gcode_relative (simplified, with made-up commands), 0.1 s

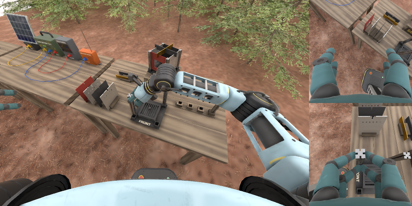R 439 106 208, 21 61 -76, 94 -33 0, 13, tips 18 -15 129, 19 14 130, -19 5 130, -19 -5 130. L 271 443 381, 58 15 -80, 32 -95 5, 112, tips 19 66 131, 19 -66 131, -19 -66 131, -19 66 131. Base. Camera 127 3 595, 60 0 -80, 1 -100 0

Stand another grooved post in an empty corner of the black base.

T1 G91 G1 X0.3 Y0.4 Z-3.3 A0.0 B0.0 C0.0 S0.0
